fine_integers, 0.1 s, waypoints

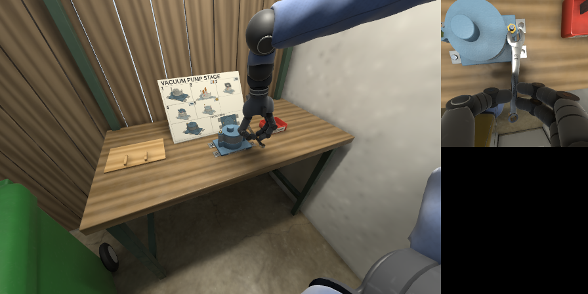R 604 -280 105, 0 -11 -99, 2 -99 11, 4, tips 0 -15 159, 15 12 162, -15 12 162. Base. Head -13 39. Camera 138 -25 473, 76 -17 -63, -22 -98 0
60400,-28043,10524,30299,366,-95,436,0,-1471,15899,1517,1213,16214,-1517,1219,16233,0,0,0,-2229,6798

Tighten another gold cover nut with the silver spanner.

60202,-27907,9776,30139,307,-163,0,0,-435,15263,1517,175,15575,-1517,491,15865,4,3,-3,-2135,6791
